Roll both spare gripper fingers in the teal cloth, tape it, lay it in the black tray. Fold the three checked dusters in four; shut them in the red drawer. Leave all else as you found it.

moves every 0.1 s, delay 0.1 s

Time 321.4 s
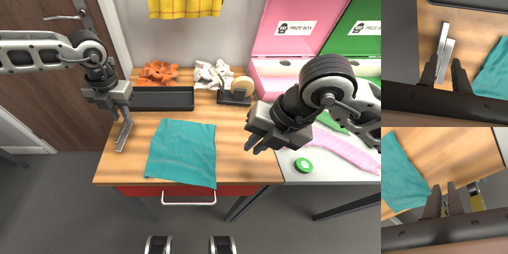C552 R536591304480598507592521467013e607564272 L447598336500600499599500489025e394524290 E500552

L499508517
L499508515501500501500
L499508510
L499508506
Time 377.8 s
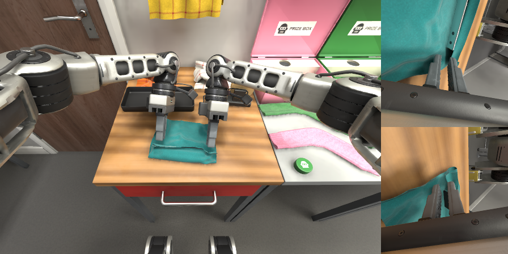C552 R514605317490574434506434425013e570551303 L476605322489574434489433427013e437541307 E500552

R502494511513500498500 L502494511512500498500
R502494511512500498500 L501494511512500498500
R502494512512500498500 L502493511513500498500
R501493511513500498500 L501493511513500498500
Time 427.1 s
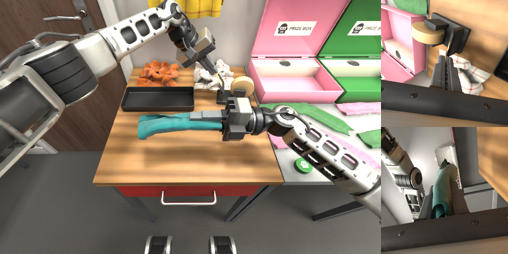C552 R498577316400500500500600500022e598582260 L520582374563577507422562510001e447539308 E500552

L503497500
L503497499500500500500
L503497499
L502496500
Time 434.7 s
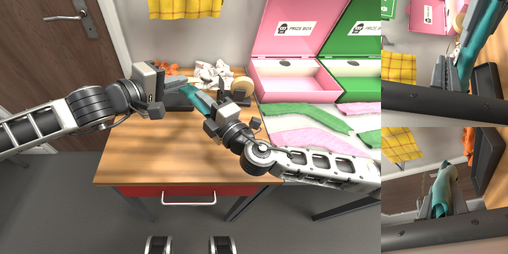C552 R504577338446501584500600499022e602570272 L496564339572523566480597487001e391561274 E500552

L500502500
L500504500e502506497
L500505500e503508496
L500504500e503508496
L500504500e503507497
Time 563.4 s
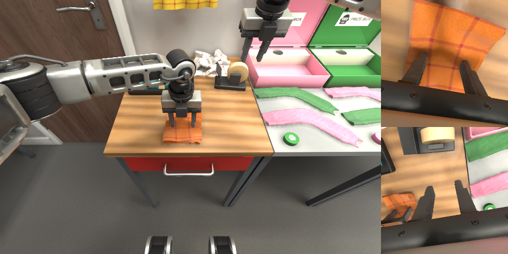C552 R545568370499599514600500501036e585519302 L494610339500600500600500501056e430545305 E500552

L523502495500500500500
L524501495
L524501494
L524501495
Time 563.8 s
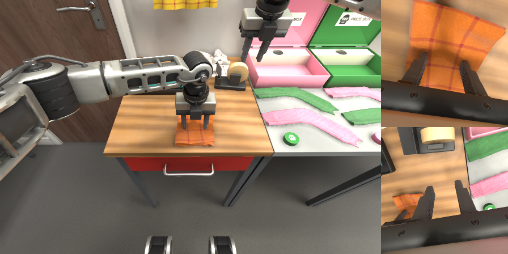C552 R545568370499599514600500501036e585519302 L504610337500600500600500500056e438546306 E500552

L524501495
L524501495
L523501495
L523502495
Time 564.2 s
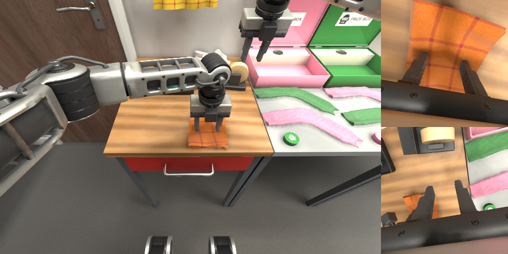C552 R545568370499599514600500501036e585519302 L514610335500600499600500500056e447546306 E500552

L524501495
L523501495
L522501495
L520501495
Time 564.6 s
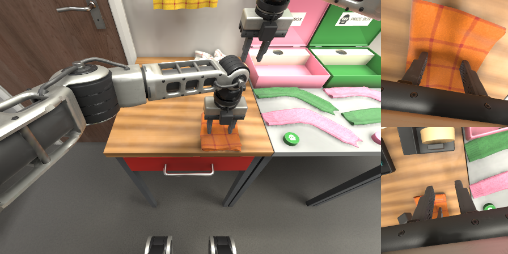C552 R545568370499599514600500501036e585519302 L523610333500600499600500500056e456546305 E500552

L518501495
L516501495
L515501495
L514501495
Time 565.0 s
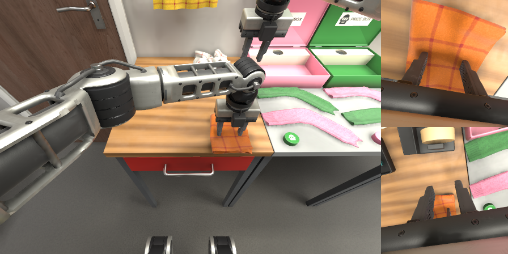C552 R545568370499599514600500501036e585519302 L532610330500600500600500500056e465546303 E500552

L515501495
L515501495
L515502495
L514502494
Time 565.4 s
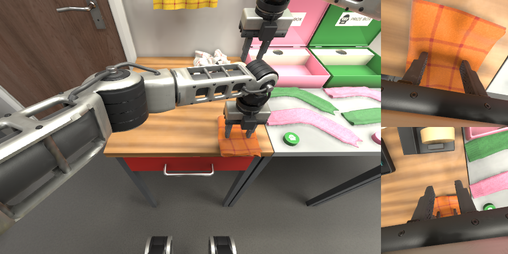C552 R545568370499599514600500501036e585519302 L537610328500600500600500500056e470546301 E500552

L514501494
L509501497
L503502499
hold
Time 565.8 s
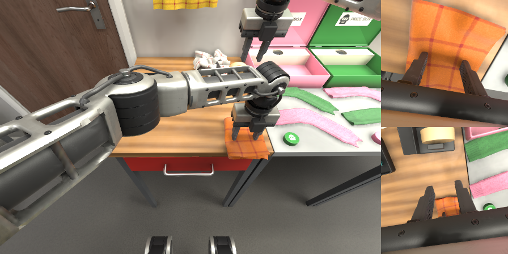C552 R545568370499599514600501501036e585519302 L542610326500600500600500500056e475546299 E500552

hold
hold
L496488501500500500490
L492476502501500501490
L485474505502501501486
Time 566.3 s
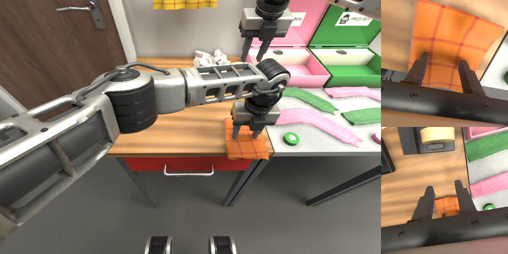C552 R545568370499599514600501501036e585519302 L541607327500600500600500500046e474545300 E500552

L479479507503502500500
L474483509503502500500
L472485509503502500500
L472485509503502500500
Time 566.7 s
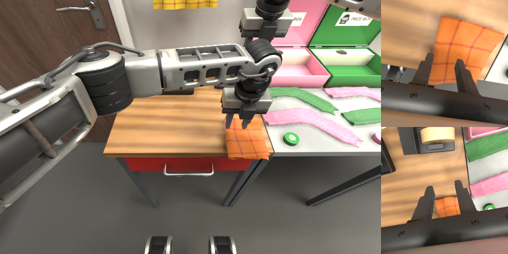C552 R545568370499599514600501501036e585519302 L531598330500600505600500498038e464540305 E500552

L472486510503502501500
L473487512503502501500
L474488513503503500500
L476490518504503499500
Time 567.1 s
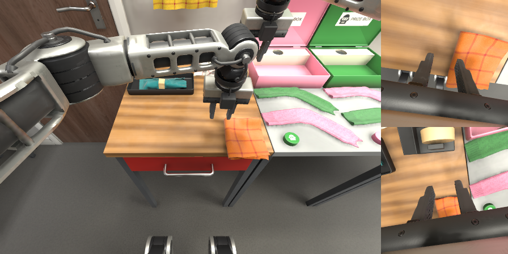C552 R545568370499599514600501501036e585519302 L519592334500600510600501495038e452537308 E500552

L479493524504503499500
L481496528504503499500
L483497529505502499500
L483496529505502499500
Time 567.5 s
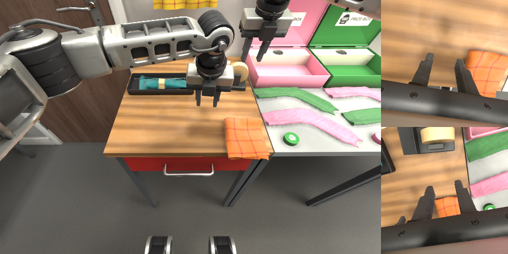C552 R545568370499599514600501501036e585519302 L510589345502599516600499490038e443534309 E500552

L483496530504503499500
L482496530504503499500
L482497530505503499500
L483497530505503498500
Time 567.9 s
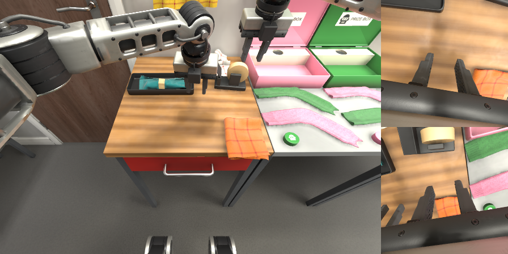C552 R545568370499599514600501501036e585519302 L503587358504597522599499486038e439533308 E500552

L484497527504502498500
L490498517503501499500
hold
hold
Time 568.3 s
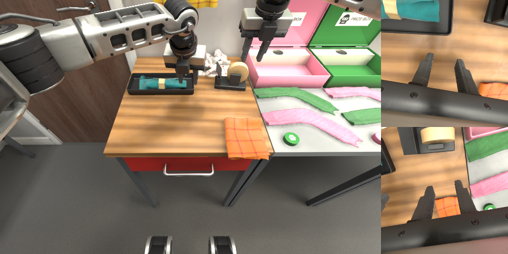C552 R545568370499599514600501501036e585519302 L497586367507596527599498483038e436533308 E500552

hold
B501500500
B509500500
B523500500
B539500500
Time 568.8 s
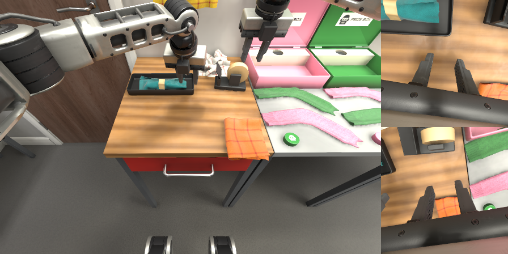C552 R545568370499599515600501501036e585519305 L497586367507596527599498483038e436533311 E500552

B550500500
B554500500
B551500501
B543500501
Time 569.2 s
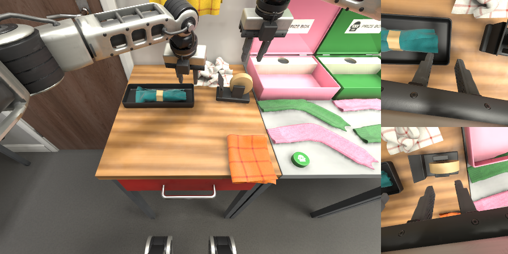C552 R545569370499599514600501501036e585519302 L497586367507596527599498483038e436533308 E500552

B530500500
B514500500
hold
hold
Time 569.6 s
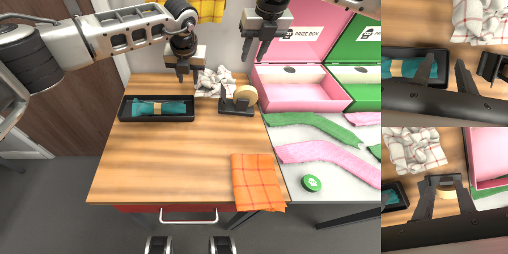C552 R545569370499599514600501501036e585519301 L497587367507596527599498483038e436533308 E500552

hold
hold
hold
hold
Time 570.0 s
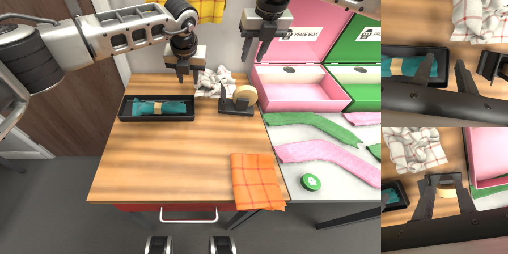C552 R545568370499599514600501501036e585519302 L497586367507596527599498483038e436533308 E500552

R500504504500501500508 L503504504501506500497
R501508508499503500500 L505508507502513499500
R500511509499503500500 L506510508503516499500
R500510509499503500500 L506509509504516499500
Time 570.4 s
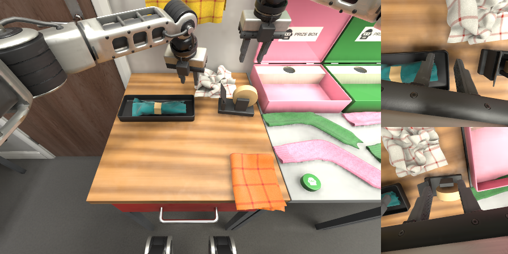C552 R545571372500599513600501498044e583520303 L499589369511595528596497471035e437534308 E500552

R501511509499504499500 L508509509503515499500
R501512509499504499500 L508511510503515499500
R500516508499504500500 L508513511503516499500
R500519507499504500500 L509515512503517500500
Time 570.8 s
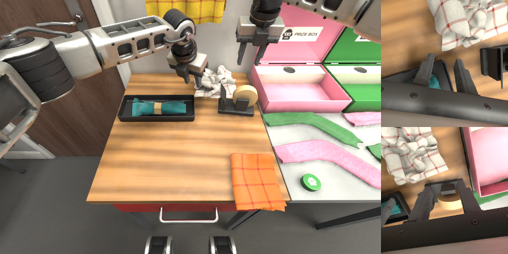C552 R545576376501599512600500493044e578522305 L502593373519594529586498450035e438537308 E500552

R500521506498504500500 L511516514503517500500
R500520506498504500500 L510515514503516499500
R500513503499503500500 L506510508502510499500
R500505501
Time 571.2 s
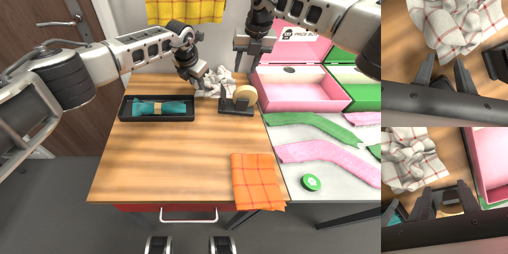C552 R545584378501600509599500487044e572527307 L506600378526593527572500431035e446541307 E500552

hold
R500500500
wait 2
L500500500
hold
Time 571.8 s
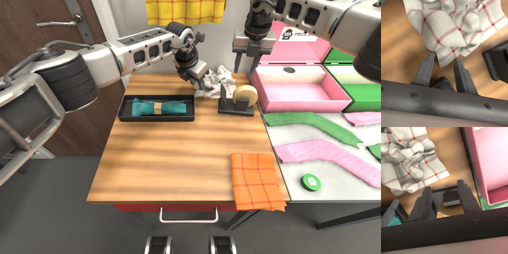C552 R545585378502600509599500486044e572527307 L506600379526593527571500430035e447542307 E500552

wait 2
R500500499 L503505501499500500493
L505510501
L506512502500501501500
L504512502
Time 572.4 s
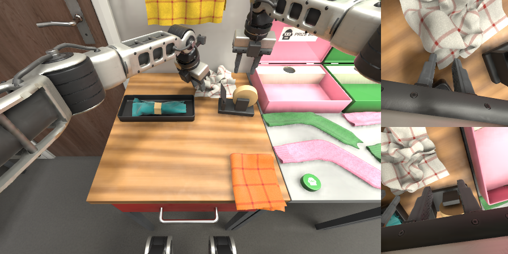C552 R545585378502600509599500486044e572527307 L507603379526593526571500430028e450542307 E500552

L504510502500500500500
L503508502
L503507502
L502507502
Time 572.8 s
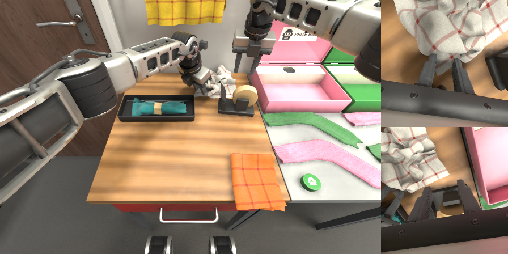C552 R545585378502600509599500486044e572527307 L509607380526593526571500429028e455544306 E500552

L502507502
L502507502
hold
hold
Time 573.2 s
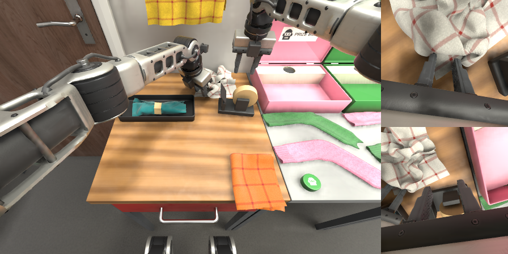C552 R545585378502600509599500486044e572527307 L510610381526593526571500429028e460545305 E500552

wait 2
L500501500
L500502501
L501502501
hold
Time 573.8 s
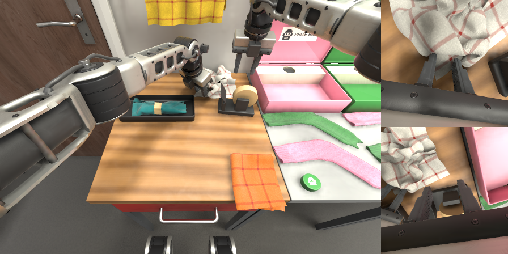C552 R545585378502600509599500486044e572527307 L510610381526593526571500429028e461545305 E500552

R500500501 L500503500
hold
hold
hold
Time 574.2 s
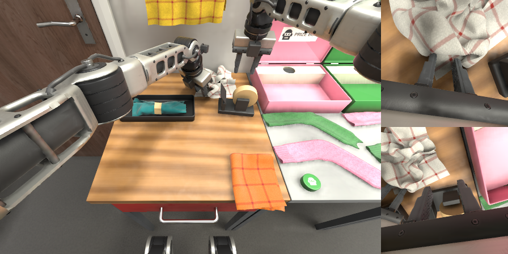C552 R545585378502600509599500486044e572527307 L510610381526593526571500429028e462545304 E500552

L500503500500500500497
hold
L500503500500500500497
hold
L500504499500500500497
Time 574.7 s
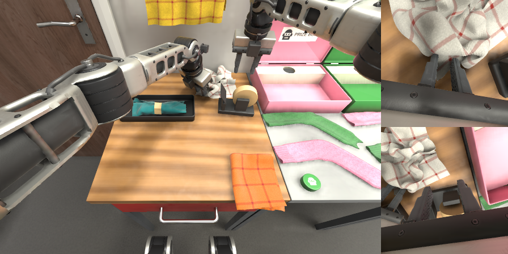C552 R545585378502600509599500486044e572527307 L510610381526593527571500429022e462545304 E500552

hold
L500504500499500500497
hold
L500504499500500501497
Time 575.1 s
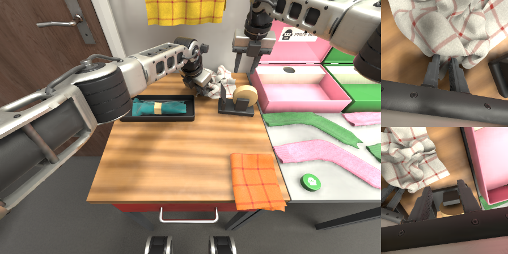C552 R545585378502600509599500486044e572527307 L510610381527593526571500429017e463545304 E500552

hold
L500504499500500500497
L500504499499500500500
L500504500499500500497
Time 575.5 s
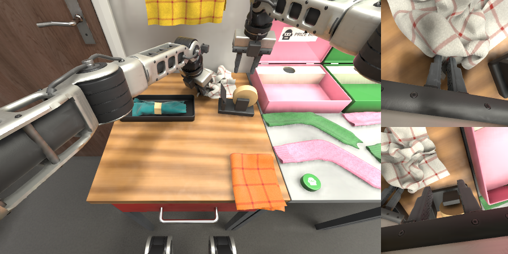C552 R545585378502600509599500486044e572527307 L510610381526593527571500429011e462545304 E500552

hold
L500505499500500500497
hold
hold
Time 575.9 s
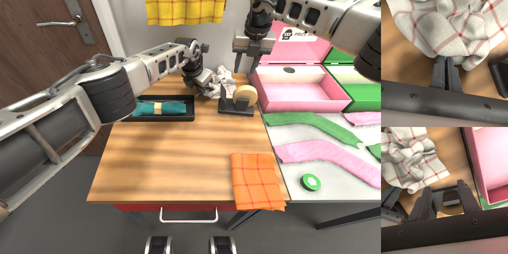C552 R545585378502600509599500486044e572527307 L510610382527593527571500429002e463545304 E500552

hold
hold
L499504499
hold
L500505499
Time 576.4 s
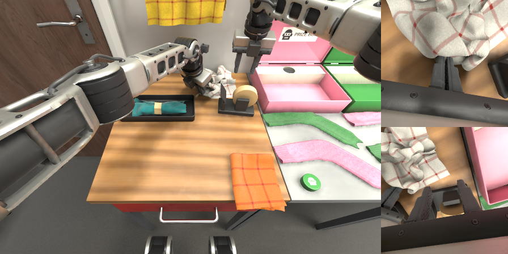C552 R545585378502600509599500486044e572527307 L510610381527593527571500429002e463545304 E500552

hold
hold
hold
L499504499
hold
